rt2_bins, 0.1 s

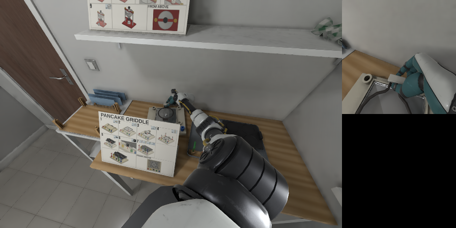R 543 -582 917, 48 46 -75, 66 -75 -3, 5, tips 16 33 125, 16 61 125, 7 45 63, -10 43 56, -22 41 51. Base. Head -49 46. Camera 45 -67 1556, 46 -52 -72, -75 -66 0

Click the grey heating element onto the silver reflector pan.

0 128 128 127 128 128 128 255 128 128 128 128 128 128 128 128 128 128 128 128 128 128 128 128 128 128 128 128
